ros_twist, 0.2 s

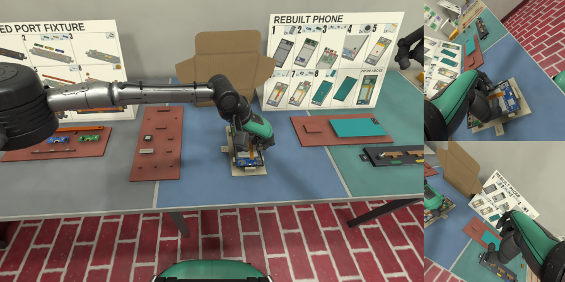R 434 -358 291, -1 0 -100, 98 17 -1, 24, tips 17 20 106, 16 73 108, 6 44 74, -10 40 66, -21 39 59. L 445 -112 45, -2 7 -100, -15 99 8, 9, tips 17 -30 106, 18 -65 108, 6 -43 74, -10 -40 66, -22 -39 59. Base. Head 0 45. Camera 140 0 495, 60 0 -80, 0 -100 0

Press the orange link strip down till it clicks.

right_twist: {linear: {x: 0.000, y: 0.000, z: 0.000}, angular: {x: 0.00, y: 0.00, z: 0.00}}
right_gripper: {position: 0.024}
right_thumb: {thumb_x: 0.000, thumb_y: 0.000, thumb_z: 0.000}
right_index: {index_x: 0.000, index_y: 0.000, index_z: 0.000}
right_middle: {middle_x: 0.000, middle_y: 0.000, middle_z: 0.000}
right_ring: {ring_x: 0.000, ring_y: 0.000, ring_z: 0.000}
right_little: {little_x: 0.000, little_y: 0.000, little_z: 0.000}
left_twist: {linear: {x: 0.027, y: 0.000, z: 0.002}, angular: {x: 0.00, y: 0.00, z: 0.00}}
left_gripper: {position: 0.009}
left_thumb: {thumb_x: 0.000, thumb_y: 0.000, thumb_z: 0.000}
left_index: {index_x: 0.000, index_y: 0.000, index_z: 0.000}
left_middle: {middle_x: 0.000, middle_y: 0.000, middle_z: 0.000}
left_ring: {ring_x: 0.000, ring_y: 0.000, ring_z: 0.000}
left_little: {little_x: 0.000, little_y: 0.000, little_z: 0.000}
cmd_vel: {linear: {x: 0.000, y: 0.000}, angular: {z: 0.00}}
head: {pan: 0.00, tilt: 0.00}
